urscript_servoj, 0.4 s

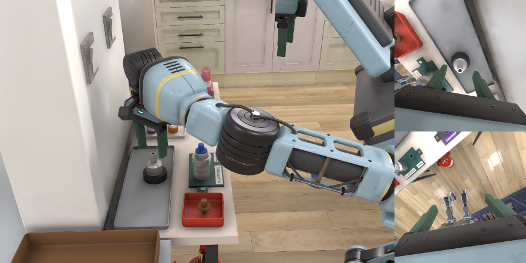R joints 163 31 -82 96 -52 111 -105, 411 -132 1131, 0 0 -100, 0 -100 0, 110. L joints 139 18 -93 51 -80 100 -76, 666 181 952, 0 0 -100, 94 -34 0, 60. Torso joints 285. Base. Camera 255 940 1477, 31 -81 -49, -94 -34 -3
servoj([2.8441, 0.5363, -1.4324, 1.6778, -0.9049, 1.9409, -1.8277]) # right
rq_move(0) # right
servoj([2.4288, 0.3088, -1.6145, 0.8888, -1.4018, 1.7504, -1.3304]) # left
rq_move(116) # left
set_torso([0.285])
set_base([0.000, 0.000, 0.0000])

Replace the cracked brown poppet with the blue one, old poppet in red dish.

servoj([2.3616, 0.3454, -1.6269, 0.9701, -1.4281, 1.6785, -1.2924]) # left
set_base([0.000, 0.000, 0.0001])
